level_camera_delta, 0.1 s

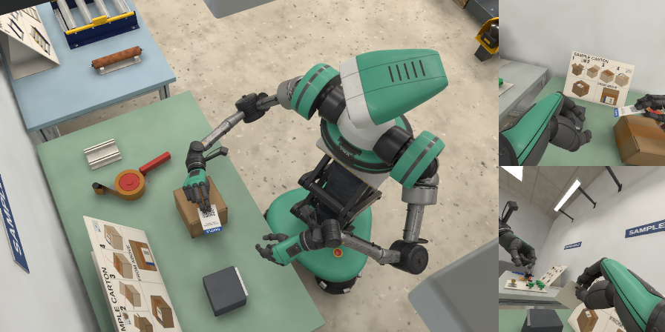R -72 1356 655, 29 43 -85, -19 -85 -50, 0, tips 15 45 123, 23 56 125, 6 56 125, -10 43 56, -22 42 51. L 102 1338 534, -57 68 47, 64 1 77, 9, tips 15 -29 125, 15 -64 125, 6 -43 74, -10 -40 66, -21 -39 60. Base. Camera 1577, 4 86 51, 100 -5 0

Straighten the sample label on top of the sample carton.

R495502539491485510501t501508497i499496498m500496498r500499500l500500500 L467511534499505500499t500500500i499500500m499500500r500500500l500500500 B500500500
